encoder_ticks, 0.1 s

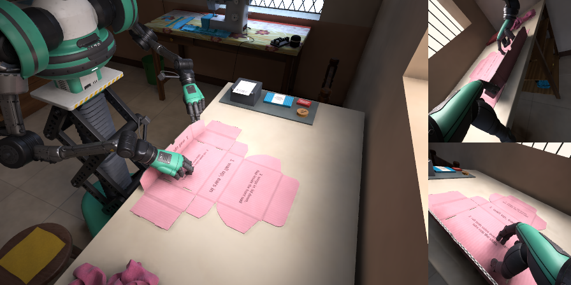R joints 1 23 -18 110 32 -57 13, 440 -99 19, -3 34 -94, 97 24 6, 41, tips 14 23 123, 24 79 125, 6 78 125, -10 40 66, -21 39 59. L joints -18 45 -9 126 51 -48 -22, 354 173 35, 12 -9 -99, -68 71 -15, 96, tips 15 11 123, 23 -105 125, 7 -104 126, -10 -40 66, -21 -39 60. Torso joints 313. Base. Camera 805 -621 697, -30 69 -66, 92 40 0
2064,2309,1847,3298,2418,1401,2199,41,14,23,123,24,79,125,6,78,125,-10,40,66,-21,39,59,1847,2563,1951,3482,2631,1507,1800,96,15,11,123,23,-105,125,7,-104,126,-10,-40,66,-21,-39,60,313,0,0,2048

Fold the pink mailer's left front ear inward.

2062,2309,1848,3300,2418,1401,2199,43,13,16,124,24,79,125,5,70,126,-10,40,66,-21,39,60,1846,2563,1952,3484,2630,1506,1802,96,15,12,123,23,-105,125,6,-105,125,-10,-41,65,-21,-39,60,313,0,0,2048
